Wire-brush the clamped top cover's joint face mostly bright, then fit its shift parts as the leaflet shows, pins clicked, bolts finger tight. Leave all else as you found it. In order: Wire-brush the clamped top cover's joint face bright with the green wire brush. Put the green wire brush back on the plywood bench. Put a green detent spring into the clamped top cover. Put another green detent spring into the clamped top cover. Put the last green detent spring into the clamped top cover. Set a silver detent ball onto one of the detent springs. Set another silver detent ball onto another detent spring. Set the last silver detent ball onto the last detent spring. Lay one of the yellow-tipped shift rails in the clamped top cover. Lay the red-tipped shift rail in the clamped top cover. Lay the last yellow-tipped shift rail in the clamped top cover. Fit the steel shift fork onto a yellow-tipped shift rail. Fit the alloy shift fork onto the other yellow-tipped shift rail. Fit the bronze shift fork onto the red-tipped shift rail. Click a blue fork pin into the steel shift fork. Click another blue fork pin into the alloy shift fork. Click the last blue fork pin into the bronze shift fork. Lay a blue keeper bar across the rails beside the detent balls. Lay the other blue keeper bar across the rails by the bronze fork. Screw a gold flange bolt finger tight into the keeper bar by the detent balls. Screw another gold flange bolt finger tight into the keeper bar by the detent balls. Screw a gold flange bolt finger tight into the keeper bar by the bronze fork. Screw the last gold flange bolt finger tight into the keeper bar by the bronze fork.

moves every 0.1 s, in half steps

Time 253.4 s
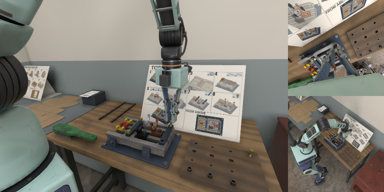C520 R524567374500600500576500435012e494440315

R500510500
R500512500
R500512500
R500508500
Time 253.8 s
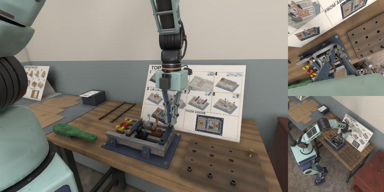C520 R523569374500600500576500435012e495441316

hold
R500500500
hold
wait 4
R502500499500548500504
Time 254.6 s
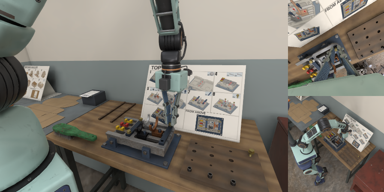C520 R523570374500600500576500435012e495441316

R502500499500596500500
R502500499499614498500
R502500499497614499500
R500500500497612499500
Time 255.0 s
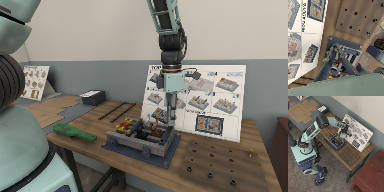C520 R523570374500600500497500400012e490439321

R500500500499616498500
R501500502499614498500
R501500502497614499500
R501500502497614499500
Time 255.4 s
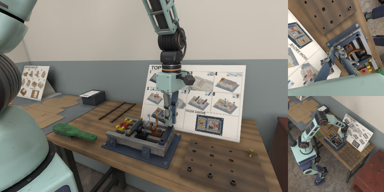C520 R523570373500600500422500437012e484437327

R501500502499614498500
R503500501499616498500
R503500503499614498500
R503500503499614498500
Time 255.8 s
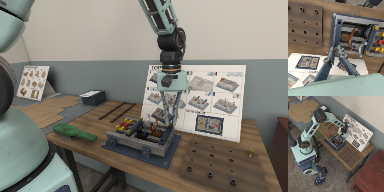C520 R523570373500600500402500518012e480436332

R503500503499614498500
R505500502499614498500
R505500502499614498500
R505500502500614496500
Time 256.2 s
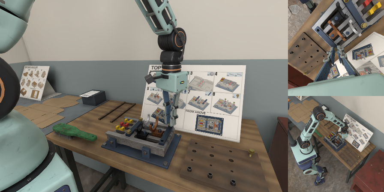C520 R523570374499600500441500581012e475436337

R505498502498616496500
R507498501499616498500
R506498499499612498500
R506498499498614496500
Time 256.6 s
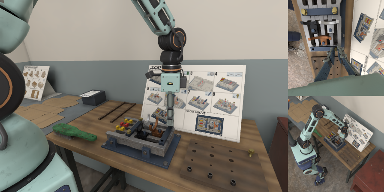C520 R522570374499600500533500594012e470437343

R506498499498614496500
R506498499498616496500
R506498498498614496500
R506498498498614496500
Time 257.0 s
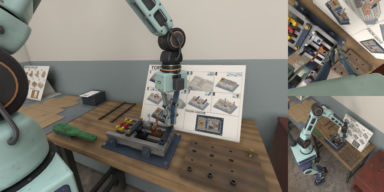C520 R522570374499600500593500536012e465439349

R506498498499616498500
R506498498499614498500
R506498498498614496500
R504498498498614496500
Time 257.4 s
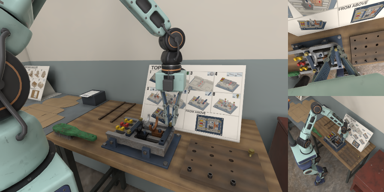C520 R523570374500600501588500452012e460442355

R504496498499606498510
R504496498499566498500
R504496498497524499500
hold
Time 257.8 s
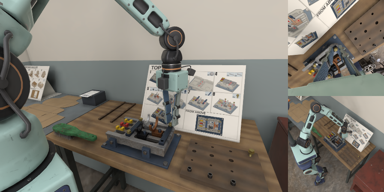C520 R523569374500600500561500421022e456444359

hold
hold
hold
R498502501500452500500
R497502499501406502500
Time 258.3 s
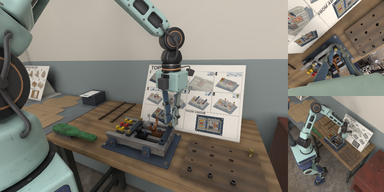C520 R523570374500600500572500431022e457444359

R497500499501390502500
R500500500500388500500
R500500500500390500500
R500500500501388502500
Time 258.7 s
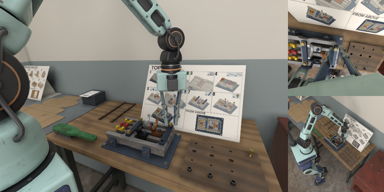C520 R523570374500600500600500507022e462440352

R500500500501388502500
R500500500501386502500
R500500500500388500500
R500500500500388500500
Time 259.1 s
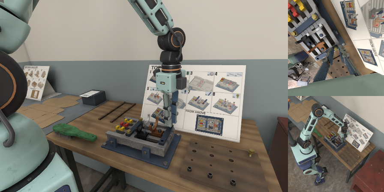C520 R523570374501600500561500579022e468438345

R500500500501388502500
R500500500501388502500
R500500500501390502500
R500500500501390502500
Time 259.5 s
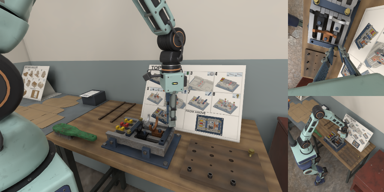C520 R523570374500600500481500598022e473437340

R502500499500388500500
R500500500500386500500
R498500501501390502500
R500500500501388502500
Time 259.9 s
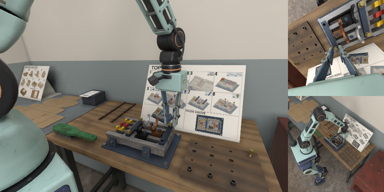C520 R523570374500600500414500551022e477436334

R502500499501388502500
R500500500500390500500
R500500500500390500500e516502482
R500500500501390502500
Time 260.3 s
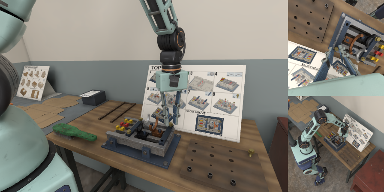C520 R523570374501600500402500480022e482436330

R500500500501388502500
R500502500503388501500
R500500500503388501500
R500500500500388500500
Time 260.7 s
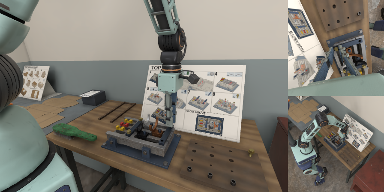C520 R523570374500600500460500408022e487438324

R500500500500390500500
R500500500501388502500
R502500499503388501500
R500500500503398501486
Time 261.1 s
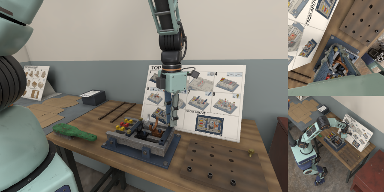C520 R524570374500600500532500405022e492440318

R498500501500434500500
R501500502
hold
R502500499500508500500
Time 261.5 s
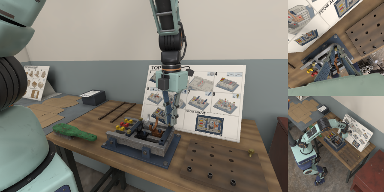C520 R523570374500600500566500425012e494441316

R502500499500548500500
R502502499500592500496
R500502500500612500500
R500502500497614499500
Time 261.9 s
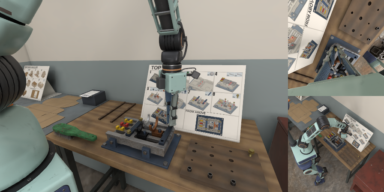C520 R523570374500600501516501401012e491439320

R500502500497616499500
R500502500497614499500
R501502502499616498500
R501500502499616498500
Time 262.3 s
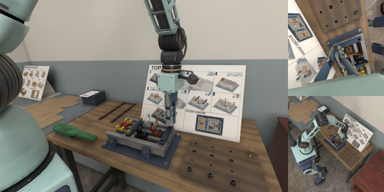C520 R523570373500600500435500424012e485437326

R501500502499614498500
R501500502499614498500
R502500504499614498500
R502500504499614498500
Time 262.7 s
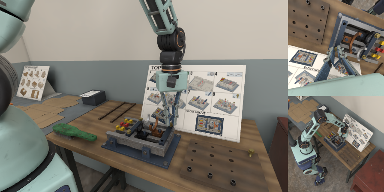C520 R523570373500600500400500500012e480436331

R503500503499616498500
R503500503499616498500
R503500503499614498500
R503500503499614498500
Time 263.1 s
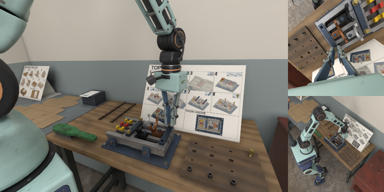C520 R523570374500600500435500576012e476436337

R505500502501614497500
R505500502501616497500
R504500500499616498500
R504500500499616498500
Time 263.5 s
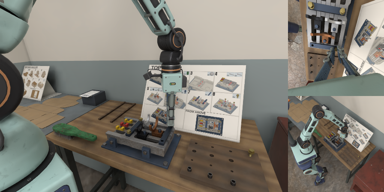C520 R522570374499600500504500600012e471437342

R504500500498616496500
R504500500498614496500
R504500498499614498500
R504500498499614498500e471514534
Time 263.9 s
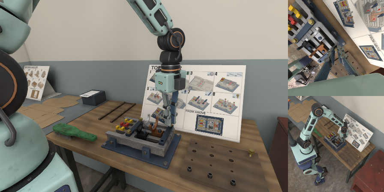C520 R522570374500600501585500552012e466439348

R504500498499614498500
R503500497497612499500
R503500497497614499500
R501498497497614499500
